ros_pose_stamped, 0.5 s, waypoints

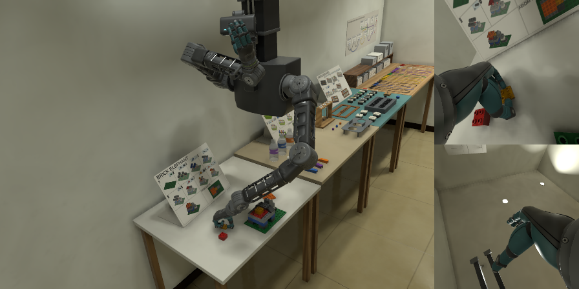R 396 159 1700, 11 -41 91, 63 73 25, 96, tips 15 -12 123, 21 106 124, 4 106 125, -13 107 122. L 465 58 758, 0 0 -100, -37 93 0, 17, tips 17 -22 107, 17 -65 108, 6 -44 71, -10 -40 63. Base. Camera 1350 999 1862, -62 -64 -44, -68 73 -11
right_pose: {position: {x: 0.3962, y: 0.1594, z: 1.7002}, orientation: {x: 0.179, y: 0.122, z: -0.320, w: 0.922}}
right_gripper: {position: 0.0960}
right_thumb: {thumb_x: 0.0150, thumb_y: -0.0120, thumb_z: 0.1231}
right_index: {index_x: 0.0211, index_y: 0.1056, index_z: 0.1242}
right_middle: {middle_x: 0.0040, middle_y: 0.1063, middle_z: 0.1253}
right_ring: {ring_x: -0.0125, ring_y: 0.1067, ring_z: 0.1216}
left_pose: {position: {x: 0.4647, y: 0.0582, z: 0.7579}, orientation: {x: 0.187, y: -0.982, z: 0.001, w: 0.002}}
left_gripper: {position: 0.0169}
left_thumb: {thumb_x: 0.0169, thumb_y: -0.0222, thumb_z: 0.1067}
left_index: {index_x: 0.0175, index_y: -0.0646, index_z: 0.1080}
left_middle: {middle_x: 0.0064, middle_y: -0.0436, middle_z: 0.0714}
left_ring: {ring_x: -0.0098, ring_y: -0.0401, ring_z: 0.0634}
base: {forward: 0.0000, left: 0.0000, turn_left: 0.000}

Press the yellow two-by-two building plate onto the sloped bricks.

right_thumb: {thumb_x: 0.0149, thumb_y: -0.0120, thumb_z: 0.1231}
left_pose: {position: {x: 0.4554, y: 0.0654, z: 0.8000}, orientation: {x: 0.170, y: -0.985, z: 0.001, w: 0.001}}
left_gripper: {position: 0.0019}
left_thumb: {thumb_x: 0.0165, thumb_y: -0.0247, thumb_z: 0.1055}
left_index: {index_x: 0.0186, index_y: -0.0577, index_z: 0.1059}
left_middle: {middle_x: 0.0064, middle_y: -0.0436, middle_z: 0.0666}
left_ring: {ring_x: -0.0099, ring_y: -0.0403, ring_z: 0.0585}
base: {forward: -0.0001, left: 0.0000, turn_left: 0.000}
